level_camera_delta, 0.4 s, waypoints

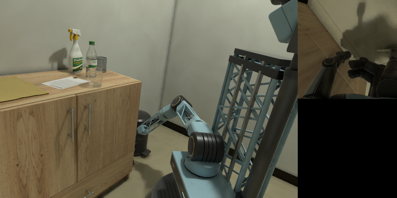R -113 1091 1426, -44 90 -8, 89 44 9, 0, tips 0 0 176, 30 123 158, 0 14 133, -30 14 133. Camera 1150, 4 34 94, 99 -12 0

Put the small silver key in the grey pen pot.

R505502495500499501500t500499500i500500500m500500499r500500501
